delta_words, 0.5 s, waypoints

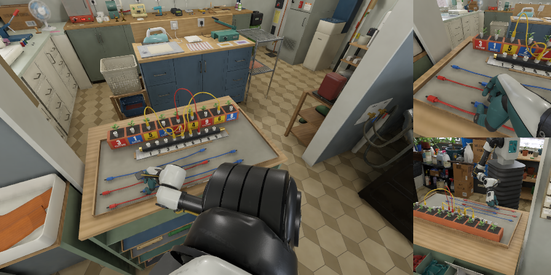R -256 664 366, -50 84 -22, -34 5 94, 11, tips 17 29 107, 18 65 108, 7 44 74, -10 40 66, -22 39 59. Base. Head -66 45. Camera 704, 0 71 70, 100 0 0

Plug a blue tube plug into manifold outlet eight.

R left 2 down 19 near 6 ccw 1 open 1t500500500i499501500m500500500r500500499l500500499 B500500500
